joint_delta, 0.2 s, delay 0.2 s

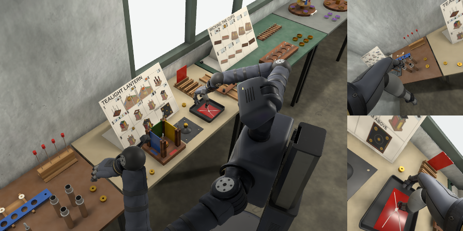R joints 85 92 -103 114 61 -52 48, 437 -461 40, -14 4 -99, 96 -24 -14, 43, tips 15 18 124, 24 75 125, 6 76 125, -10 40 66, -22 40 59. L joints 67 64 -18 119 76 -113 38, 442 343 347, 0 0 -100, -100 0 0, 96, tips 15 12 123, 21 -106 124, 4 -106 125, -13 -107 122, -28 -104 102. Torso joints 606. Base. Camera -26 826 1287, 32 -64 -70, -90 -45 0

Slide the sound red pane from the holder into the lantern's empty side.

R521509537498540461467494t501506500i500496500m500496500r500500499l500500500 B500500500
